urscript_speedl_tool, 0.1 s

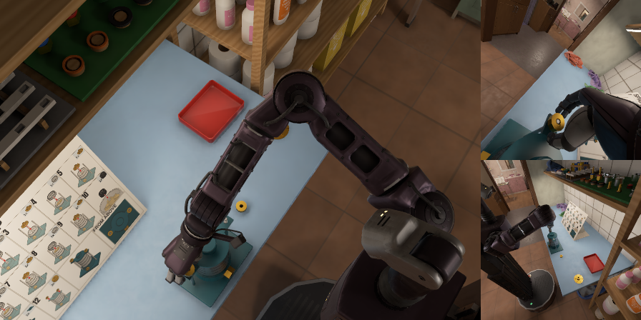R -105 1136 254, 0 100 1, -66 1 -75, 33, tips 12 17 104, 20 62 105, 5 62 105, -8 34 52, -18 33 47. Base. Camera 1305, 1 91 41, 100 -1 0

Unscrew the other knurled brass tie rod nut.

speedl(in_tool([0.021, -0.010, -0.005, 0.02, 0.07, 0.74]), a=5)
rq_move(153)
set_thumb([0.000, 0.000, 0.000])
set_index([0.000, 0.000, 0.000])
set_middle([0.000, 0.000, 0.000])
set_ring([0.000, 0.000, 0.000])
set_little([0.000, 0.000, 0.000])
set_base([0.000, 0.000, 0.00])
